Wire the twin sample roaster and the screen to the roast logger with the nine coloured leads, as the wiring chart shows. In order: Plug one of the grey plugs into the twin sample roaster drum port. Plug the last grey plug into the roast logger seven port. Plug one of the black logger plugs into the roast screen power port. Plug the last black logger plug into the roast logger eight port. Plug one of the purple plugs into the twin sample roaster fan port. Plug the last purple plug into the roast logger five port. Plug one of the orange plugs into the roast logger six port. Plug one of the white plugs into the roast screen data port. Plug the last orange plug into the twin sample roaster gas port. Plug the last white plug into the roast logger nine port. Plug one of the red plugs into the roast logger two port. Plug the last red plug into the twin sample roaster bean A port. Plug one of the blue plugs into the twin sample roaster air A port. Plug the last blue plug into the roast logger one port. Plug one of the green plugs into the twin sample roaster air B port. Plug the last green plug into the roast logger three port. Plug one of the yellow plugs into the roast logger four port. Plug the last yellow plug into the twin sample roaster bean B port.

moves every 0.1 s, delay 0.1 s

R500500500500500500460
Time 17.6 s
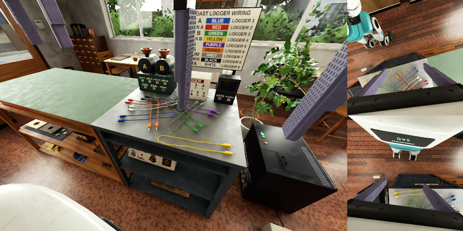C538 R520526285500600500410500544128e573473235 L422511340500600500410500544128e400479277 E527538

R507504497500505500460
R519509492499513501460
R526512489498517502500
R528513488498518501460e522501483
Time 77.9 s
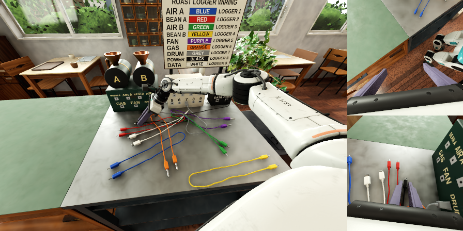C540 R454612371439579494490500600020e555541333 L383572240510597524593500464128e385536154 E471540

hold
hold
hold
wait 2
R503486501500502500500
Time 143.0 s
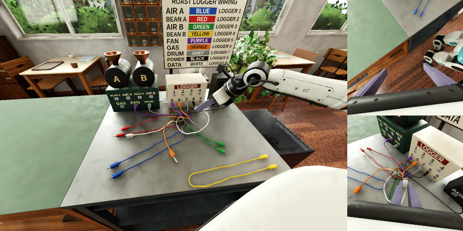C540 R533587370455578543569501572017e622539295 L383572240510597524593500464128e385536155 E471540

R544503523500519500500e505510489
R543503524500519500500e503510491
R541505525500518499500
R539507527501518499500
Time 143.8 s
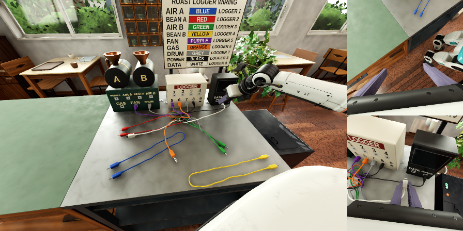C540 R567594394485579560597501523017e623540294 L383572240509597524593500464128e385536155 E471540

R505519519501507499500
R501517511
R500511506
R500506502
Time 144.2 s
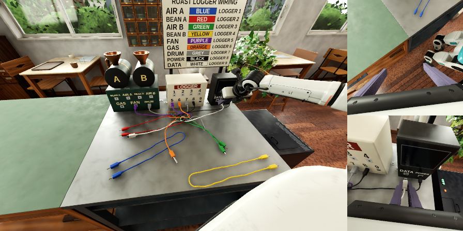C540 R571602403493579561599500511017e618537301 L383572240509597524593500464128e385536154 E471540

hold
R499501500
hold
hold
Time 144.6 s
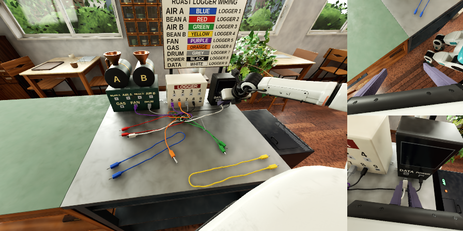C540 R570604403493579562599500512017e618537302 L383572240510597524593500464128e385536155 E471540

hold
R500500505
R499499509
R498499509
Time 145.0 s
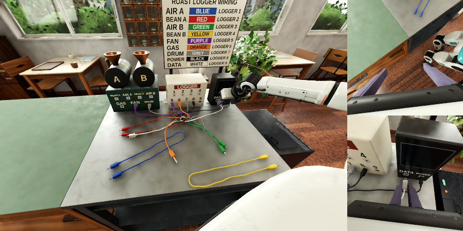C540 R570604405493579561599500512017e617536302 L383572240509597524593500464128e385536155 E471540

R499500508
R500500507
R499500506
R499500506
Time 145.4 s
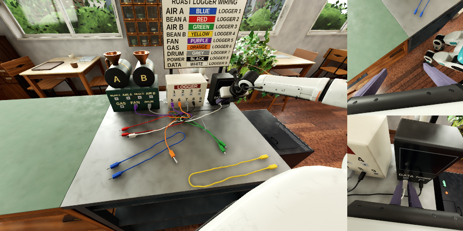C540 R570604408493579561599500512017e615535305 L383572240509597524593500464128e385536155 E471540

R499500507
hold
hold
hold
R499501508503500500500
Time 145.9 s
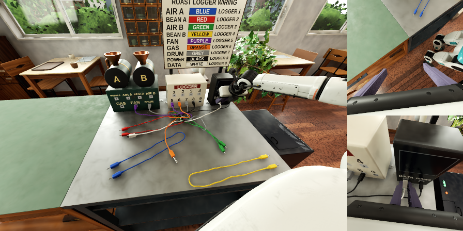C540 R570604409493579561599500512017e614534307 L383572240509597524593500464128e385536155 E471540

R499502511505500501500
R499502513
R499501511
R499501512
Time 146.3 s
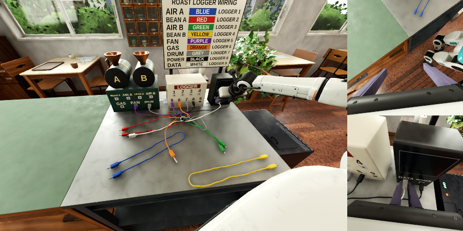C540 R569604411492577563599500511017e613535307 L383572240510597524593500464128e385536155 E471540

hold
hold
R500500505501500500500
R500499499499500500500
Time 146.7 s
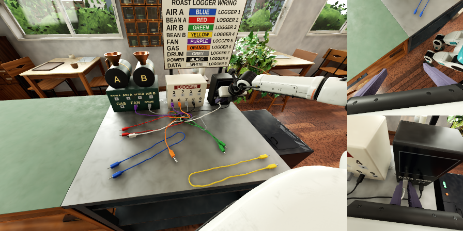C540 R569604411493578562599500512017e613534308 L383572240510597524593500464128e385536155 E471540

R500499498
hold
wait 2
R500499498500500500511
hold
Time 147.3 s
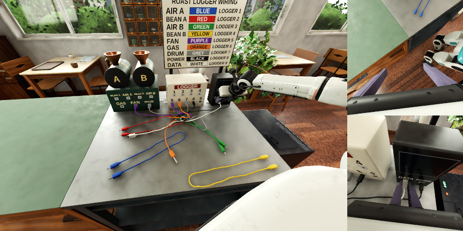C540 R569604410493578562599500511017e613535306 L383572240510597524593500464128e385536154 E471540

hold
hold
hold
hold
hold
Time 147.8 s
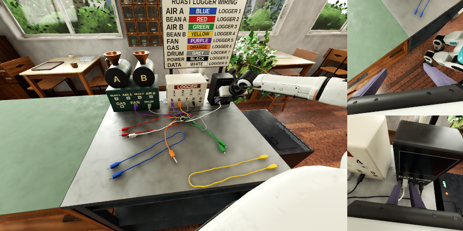C540 R570604410493578562599500511028e614535306 L383572240510597524593500464128e385536155 E471540

hold
hold
R500489491500498500500
R500479482500496500500
R499479480500490500500
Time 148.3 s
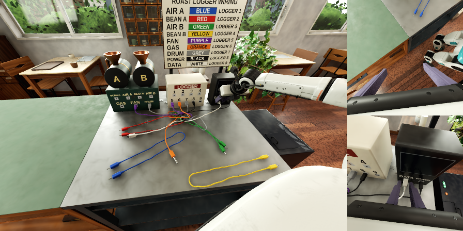C540 R570600407491578562599500514028e615535304 L383572240510597524593500464128e385536154 E471540

R497483482499484500500
R496487484499482500500
R495489486500481500500
R494490487500481500500
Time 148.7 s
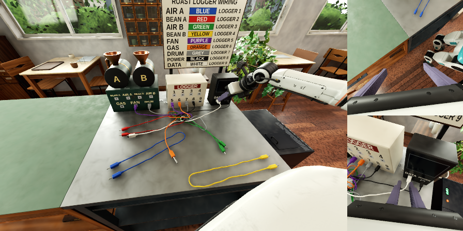C540 R568593399477579558593500536028e621539296 L383572240510597524593500464128e385536155 E471540

R494492487500482500500
R493494487500482500500
R493495487500481500500
R492495487500481500500
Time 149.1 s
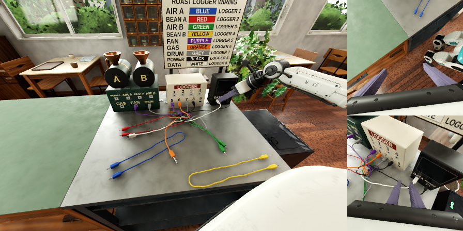C540 R565590393462578549579500561028e623540293 L383572240510597524593500464128e385536155 E471540

R492496486499481500500
R491497487500481500500
R490497487500482500500
R491497487500482500500
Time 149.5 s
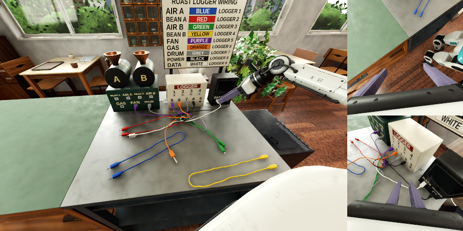C540 R561588387450578536558500581028e623540293 L383572240510597524593500464128e385536155 E471540

R491497487500481500500
R490497487500481500500
R490498487500482500500
R490498487500482499500
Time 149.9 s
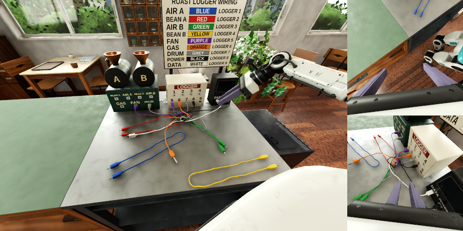C540 R557586382441578521533500594028e621538296 L383572240509597524593500464128e385536155 E471540

R491498487500481499500
R490498486499481500500
R490498486499482500500
R490498487500482500500e489491513
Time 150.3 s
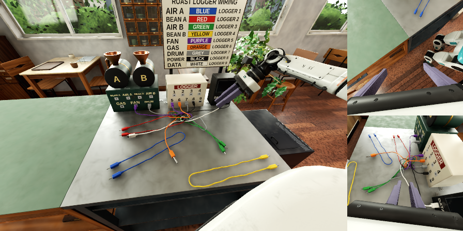C540 R553585375438579503505500600028e618536301 L383572240509597524593500464128e385536155 E471540

R490499487500482500500e488489513
R490498487500482500500
R490498487500481500500
R490499486500481500500
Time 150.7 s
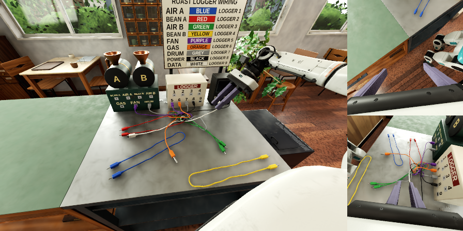C540 R548584369440579486477500597028e613532307 L383572240509597524593500464128e385536155 E471540

R490499486500482500500
R490499487500482500500
R489499487500482500500
R489499487500482500500
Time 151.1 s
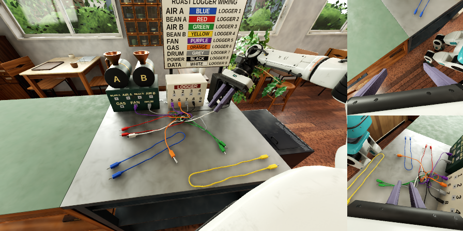C540 R544584363446579469450500587028e607529313 L383572240509597524593500464128e385536155 E471540

R490499486500481500500
R490498487500481499500
R489498487500482499500
R489499487500482500500e483492509
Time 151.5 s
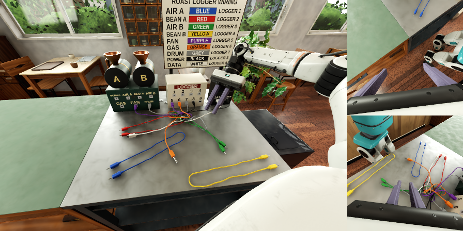C540 R539583357458579455427500569028e599527318 L383572240509597524593500464128e385536155 E471540

R490499486500482500500e482494511
R490498487500482500500e483496509
R490499487500482500500
R490499486500482500500
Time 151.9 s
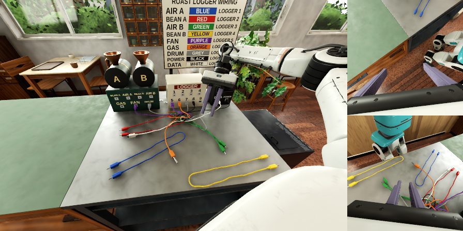C540 R535583351472579445411500546028e592525323 L383572240509597524593500464128e385536155 E471540

R490499486499481500500
R490499487499481500500
R490499487500482500500
R490499486500482500500
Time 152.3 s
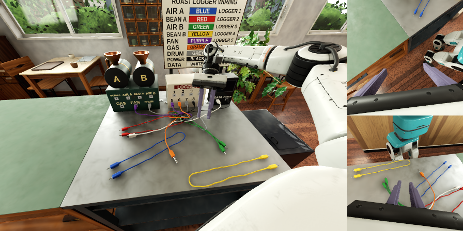C540 R530582345489579439402500518028e584524326 L383572240509597524593500464128e385536155 E471540

R490499486500482500500
R490500486500482500500e483494504
R490500486500482500500
R491499488500484500500
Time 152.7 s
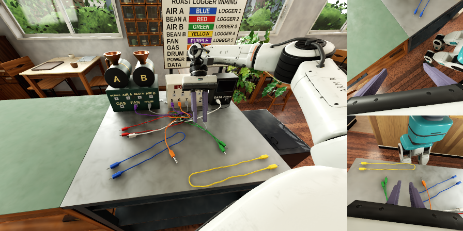C540 R526582339506579439401500490028e576522328 L383572240509597524593500464128e385536155 E471540

R493500491500487500500
R497500495500492500500
R499500498
hold
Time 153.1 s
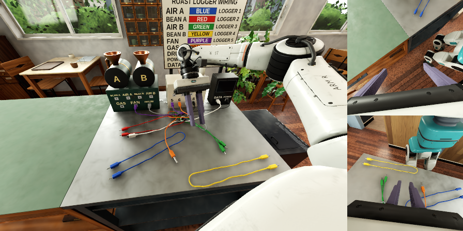C540 R523582336517579441404501474028e571521330 L383572240510597524593500464128e385536155 E471540

R500500500
B500500501
B500500511
B500500527
B500500544
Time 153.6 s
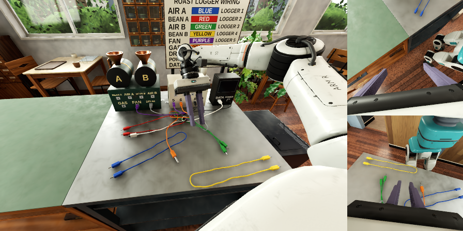C540 R523582336516579441403500474028e572521329 L383572240509597524593500464128e384536156 E471540

R498500500 L499500499 B500500554
L500500499 B500500558
L500500499 B500500554
B500500544
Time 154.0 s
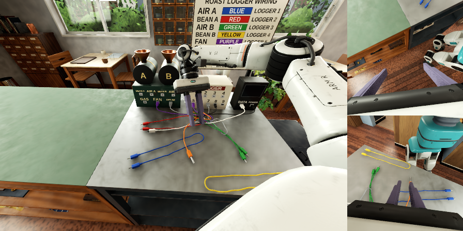C540 R523582336516579441403500474028e573521328 L383572239509597524593500464128e383536157 E471540

R501500500 B500500527
L501500501
R502500500 L501500502
hold
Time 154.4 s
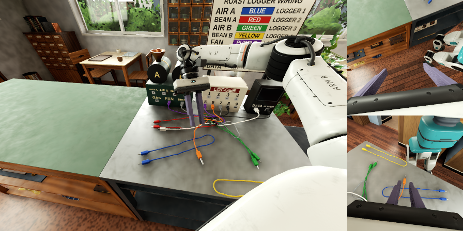C540 R523582336517579441403501474028e571521330 L383572240510597524593500464128e385536154 E471540

hold
hold
R500509500
R499519500
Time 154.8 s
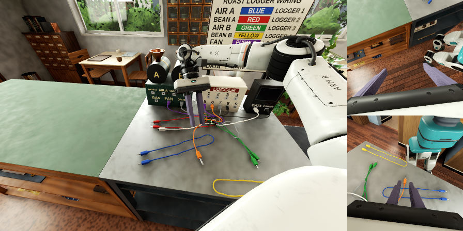C540 R523582336516579441403500474028e571521330 L383572240510597524593500464128e385536155 E471540

R499527499500499500500
R499531500
R499526500
R499518500
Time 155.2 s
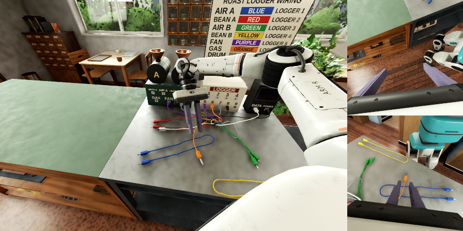C540 R523594336517579441404500473028e570526331 L383572240510597524593500464128e385536155 E471540

R499510500
R499505500
hold
hold
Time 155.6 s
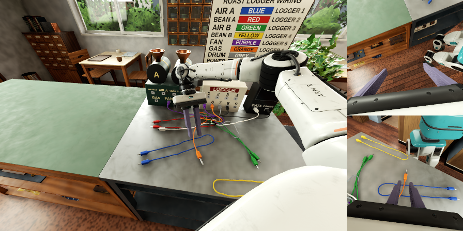C540 R523598336517579441404500473028e570528331 L383572240510597524593500464128e385536155 E471540

hold
R503506488500500500497
R506511477500501500500e517499496
R507514475500502500500e517500496
R506515479499502501500
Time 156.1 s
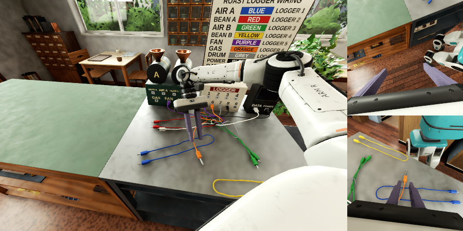C540 R524601330517579441404501473028e573528330 L383572240510597524593500464128e385536155 E471540

R504516486
R502516492500501500500
R501516494
R501515496
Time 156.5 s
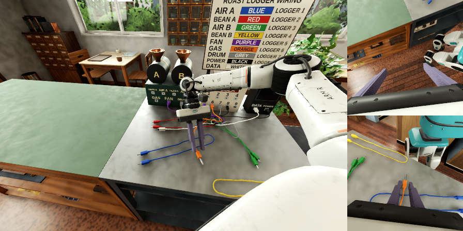C540 R526608324515579440403500475025e578531329 L383572240510597524593500464128e385536155 E471540

R501509498
R500503500
hold
R500500500500500500475
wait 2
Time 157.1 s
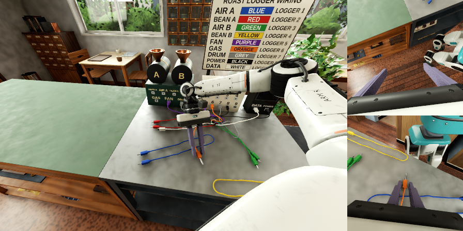C540 R526612323515579440403500476025e578532330 L383572240510597524593500464128e385536155 E471540

hold
hold
hold
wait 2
R499488503500502500500
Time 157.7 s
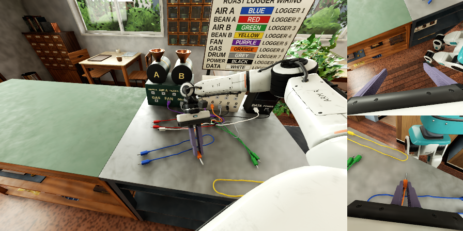C540 R526612323515579440403500476014e578532330 L383572240510597524593500464128e385536155 E471540

R497476506500505500500
R496474507500511500500
R495478507500516500500e512491495
R495480508499518500500e513492494
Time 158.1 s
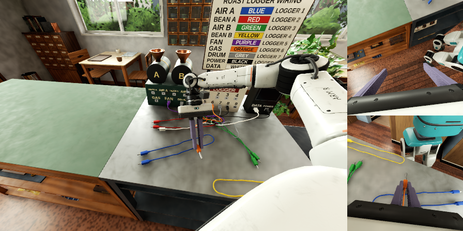C540 R525603325507579439401500488014e580530328 L383572240510597524593500464128e385536155 E471540

R494482508499518500500
R494484507500518500500
R494486507500518500500
R493487509500518500500
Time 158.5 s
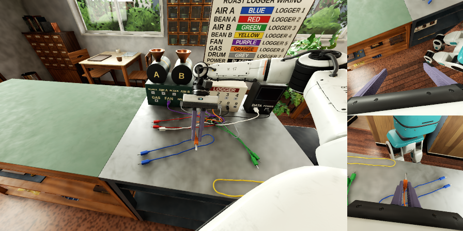C540 R522595328490579439401500516014e587527326 L383572240510597524593500464128e385536155 E471540

R492490510500518500500
R491492510500517500500
R491493511500517500500
R490494512500518500500e510498494
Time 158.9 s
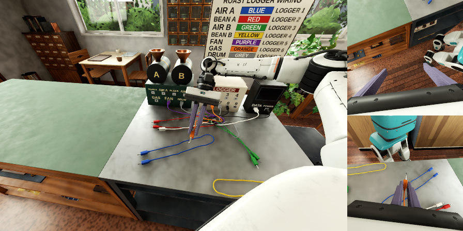C540 R518591333474579444409500542014e592527323 L383572240510597524593500464128e384536155 E471540

R490495512500518501500e510498494
R490496512500518501500e510499494
R490496512500518500500
R489497513500518500500
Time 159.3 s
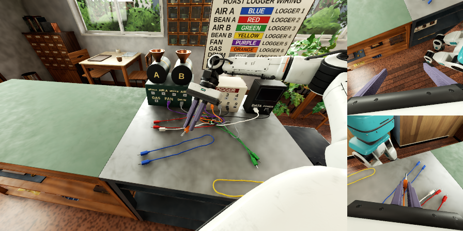C540 R514589338459579453424500566014e596527320 L383572240510597524593500464128e385536155 E471540

R489497513500518500500
R489497513500518500500
R489498514501518500500
R489499513501518500500
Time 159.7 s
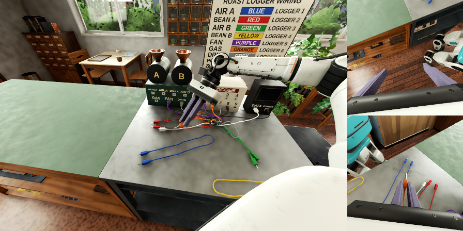C540 R509588344449579466446500584014e600527318 L383573240510597524593500464128e385536155 E471540

R489498513500518501500
R488498514500518501500
R488499514500517500500e501495498
R488499514500517500500
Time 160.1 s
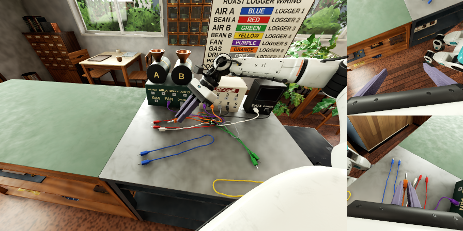C540 R504587350441579482471500596014e602527316 L383572240509597524593500464128e385536155 E471540

R488499514500518500500
R488500514500518500500
R489501514500518500500
R488500514500518500500
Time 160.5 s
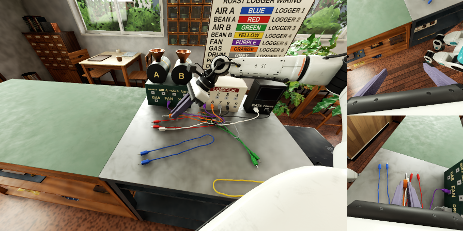C540 R498587356438579498498500600014e602525316 L383572240509597524593500464128e384536155 E471540

R488499514501518500500
R488500514501518500500e493495504
R488500514500518500500e490495506
R489501514499518500500e488495507
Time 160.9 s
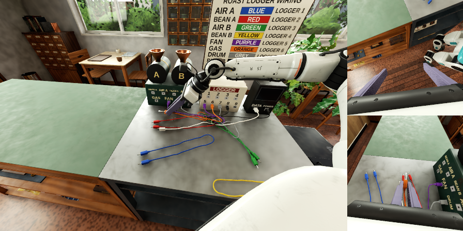C540 R493587363441579516525500597014e599522317 L383572240509597524593500464128e384536155 E471540

R488501513500518500500e487494507
R488500514500519500500e484493508
R489501514500519500500
R489501514500518500500
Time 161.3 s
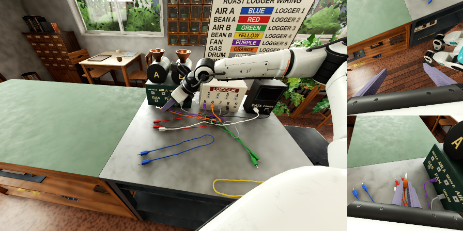C540 R488587369447579531551500586014e593520321 L383572240509597524593500464128e385536155 E471540

R489501514500518500500e478498510
R489502514500519500500
R488502514500519501500
R488501514501518501500
